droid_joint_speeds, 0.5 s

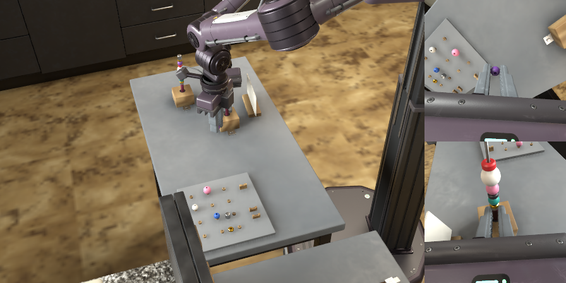R joints 40 14 -65 28 -61 33 -15, 457 -31 58, -9 86 -50, 99 10 0, 9. L joints 79 31 -111 84 -62 -8 115, 483 158 155, 1 0 -100, -47 -88 -1, 14. Torso joints 931. Base. Camera 450 1227 1067, 3 -74 -67, -100 0 -5

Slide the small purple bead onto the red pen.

[-0.01, 0.03, -0.02, 0.07, 0.03, 0.00, 0.05, 1.00, 0.06, -0.46, 0.16, 0.01, -0.26, 0.00, 0.54, 1.00, -0.003, 0.000, 0.000, 0.000]
